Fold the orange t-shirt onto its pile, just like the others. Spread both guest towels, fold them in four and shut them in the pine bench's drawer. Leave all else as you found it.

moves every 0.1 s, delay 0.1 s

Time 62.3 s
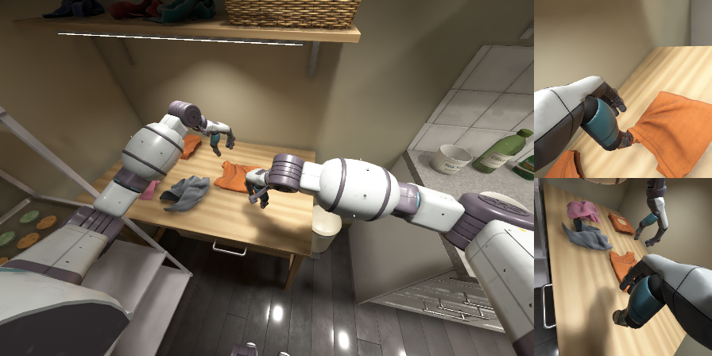C549 R494638348499600501445499584050t521523653i530593655m505593654e620591294 L451635415500600501441501420049t521477653i530407654m506407655e384615300 E512548

hold
hold
L501499499
R501500499 L501500498
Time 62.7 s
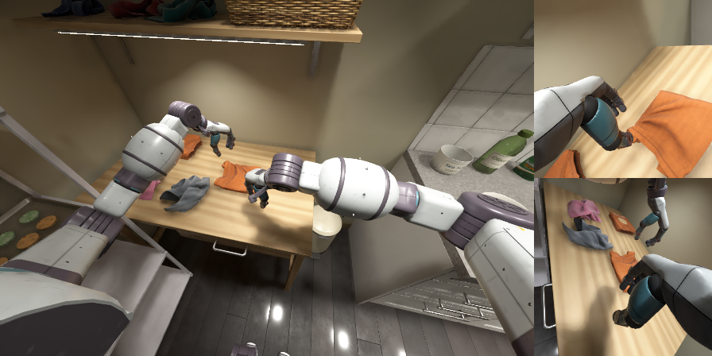C549 R494639348500600500445500584050t521523653i530593655m505593654e620590294 L451636415500600500440501420049t521477653i530407654m506407655e384615299 E512548

R501500500 L501500499
hold
hold
hold
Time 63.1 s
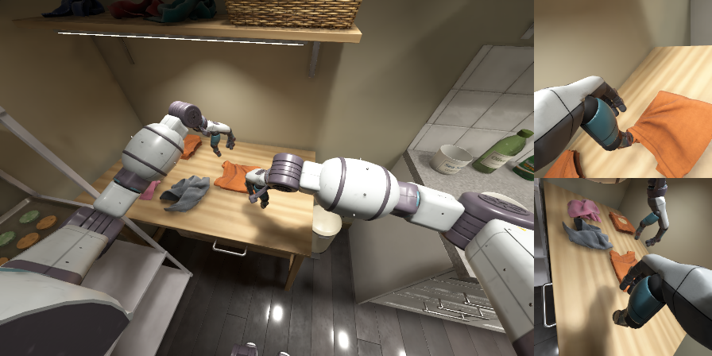C549 R494638348500600500445500584050t521523653i530593655m505593654e620590294 L452636415500600501440501420049t521477653i530407654m506407655e384615299 E512548

hold
L498501499499499500500
L495502497499498500500
L491503494499495500500
L486504490499493500500e494506488
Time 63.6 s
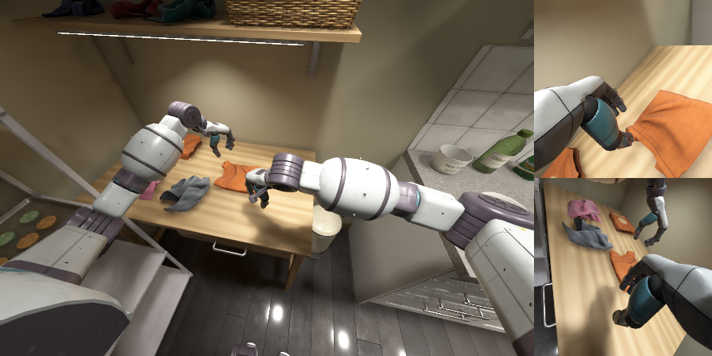C549 R494638348500600500445500584050t521523653i530593655m505593654e620590294 L450636414500600499442500419049t521477653i530407654m506407655e384615299 E512548

L480504487498490500500e493509483
L476506484498488500500e491511479
L471506481498486500500e489510476
L468506479498484500500e488511473
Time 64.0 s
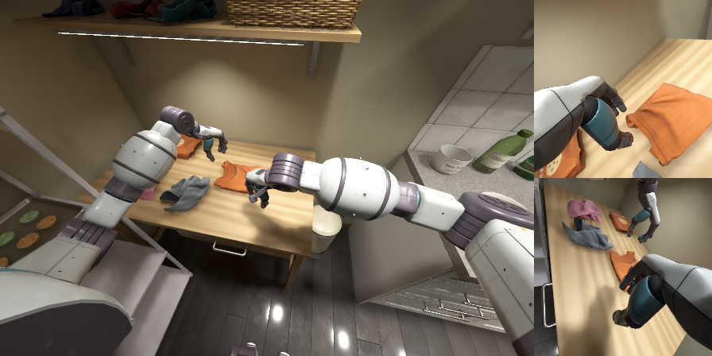C549 R494638348500600500445500584050t521523653i530593655m505593654e620590294 L442638408501600497455498411049t521477653i530407654m506407655e380618292 E512548

L464503477498482501500e487509471
L462503475498481501500e487509469
L461501475499481501500e486507468
L461500475500481501500e486506468
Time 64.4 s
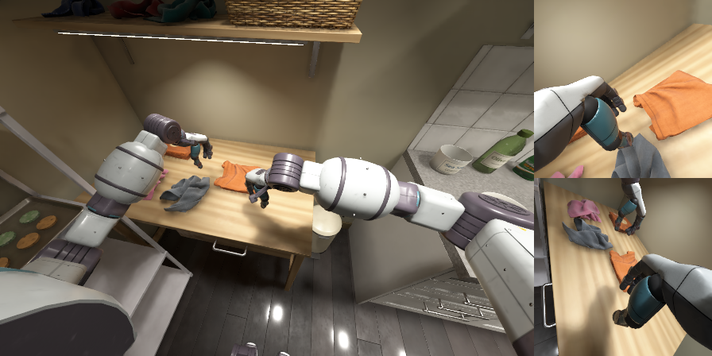C549 R494638348500600500445500584050t521523653i530593655m505593654e620590294 L427640399502600495478496402049t521477653i530407654m506407655e375622280 E512548

L462498475500481502500e486504469
L463496476501482502500
L467494478501483502500
L471495480501485502500
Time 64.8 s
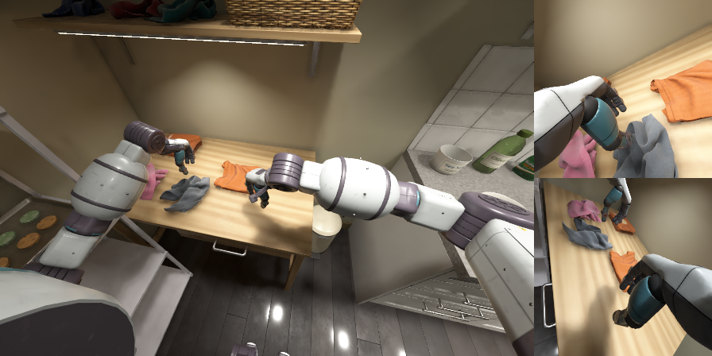C549 R494639348500600500445500584050t521523653i530593655m505593654e620590294 L412639389502600497504497400049t521477653i530407654m506407655e370624267 E512548

L476494483501488501500
L480495487501490501500
L486496491501493501500
L492498495501496501500e495497494
